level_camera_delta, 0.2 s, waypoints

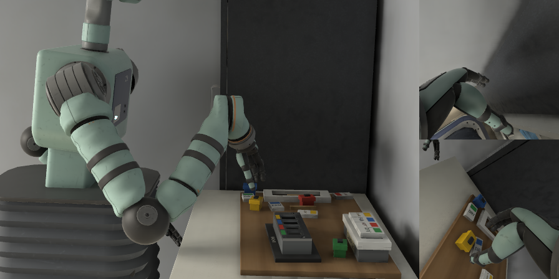R 107 364 1327, 29 95 -7, 30 -2 96, 57, tips 13 4 105, 18 74 106, 4 74 105. L -103 628 1660, 59 51 -62, -34 -54 -77, 81, tips 13 10 103, 18 -89 104, 3 -89 105. Base. Camera 1301, 0 20 98, 100 0 0

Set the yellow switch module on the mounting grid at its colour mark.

R500501500500501500501t500500500i500500500m500500500 L500500500500500500500 B500500500
